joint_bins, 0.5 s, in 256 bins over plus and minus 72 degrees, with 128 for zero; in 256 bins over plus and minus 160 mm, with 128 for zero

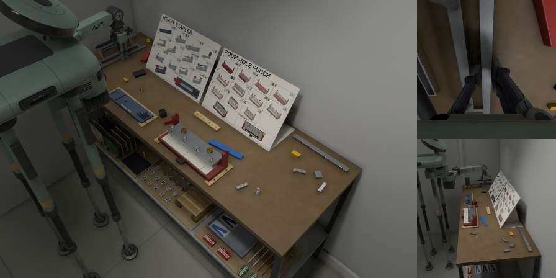R joints -86 96 90 81 84 92 6, 638 424 20, 0 0 -100, -1 -100 0, 20. Torso joints 617. Base. Camera -245 -1169 1201, 48 49 -73, 72 -70 0

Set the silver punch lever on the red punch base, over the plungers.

128 132 125 127 125 131 128 0 128 128 128 128
